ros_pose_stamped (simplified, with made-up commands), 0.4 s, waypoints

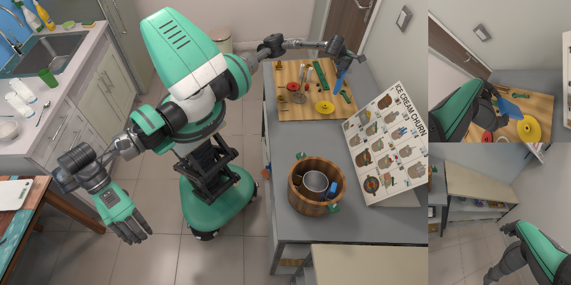R 348 -414 369, 0 0 -100, 100 -1 0, 96, tips 15 -12 123, 21 106 124, 4 106 125, -13 107 122, -28 104 102. L 346 605 232, 1 8 -100, 5 -100 -7, 24, tips 15 -20 124, 15 -73 125, 7 -45 63, -10 -42 56, -22 -42 51. Base. Camera 725 -352 1004, -52 31 -80, 65 75 -13
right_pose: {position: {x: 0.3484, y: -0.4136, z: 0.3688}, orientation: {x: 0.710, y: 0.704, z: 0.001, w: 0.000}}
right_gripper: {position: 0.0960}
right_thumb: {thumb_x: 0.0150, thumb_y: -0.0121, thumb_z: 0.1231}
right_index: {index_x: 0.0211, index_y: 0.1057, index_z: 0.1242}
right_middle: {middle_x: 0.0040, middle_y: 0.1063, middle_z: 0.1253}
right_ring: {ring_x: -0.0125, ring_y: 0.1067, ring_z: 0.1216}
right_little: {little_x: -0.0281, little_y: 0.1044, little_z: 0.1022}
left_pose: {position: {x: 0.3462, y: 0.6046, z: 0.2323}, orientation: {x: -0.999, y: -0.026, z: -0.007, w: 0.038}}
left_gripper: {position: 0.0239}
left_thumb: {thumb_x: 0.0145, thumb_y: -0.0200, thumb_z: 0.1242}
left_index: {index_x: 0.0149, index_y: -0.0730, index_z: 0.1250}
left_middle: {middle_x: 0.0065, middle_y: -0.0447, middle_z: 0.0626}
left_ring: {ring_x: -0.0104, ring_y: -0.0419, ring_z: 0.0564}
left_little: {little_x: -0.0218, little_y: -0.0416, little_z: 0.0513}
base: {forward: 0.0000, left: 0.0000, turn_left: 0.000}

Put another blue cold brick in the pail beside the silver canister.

right_pose: {position: {x: 0.3482, y: -0.4136, z: 0.3688}, orientation: {x: 0.710, y: 0.704, z: 0.001, w: 0.000}}
left_pose: {position: {x: 0.4087, y: 0.4670, z: 0.2592}, orientation: {x: -0.981, y: 0.185, z: -0.015, w: 0.050}}
left_gripper: {position: 0.0086}
left_thumb: {thumb_x: 0.0160, thumb_y: -0.0324, thumb_z: 0.1215}
left_index: {index_x: 0.0164, index_y: -0.0605, index_z: 0.1224}
left_middle: {middle_x: 0.0066, middle_y: -0.0448, middle_z: 0.0625}
left_ring: {ring_x: -0.0101, ring_y: -0.0418, ring_z: 0.0565}
left_little: {little_x: -0.0213, little_y: -0.0411, little_z: 0.0516}
base: {forward: 0.0000, left: 0.0001, turn_left: 0.000}
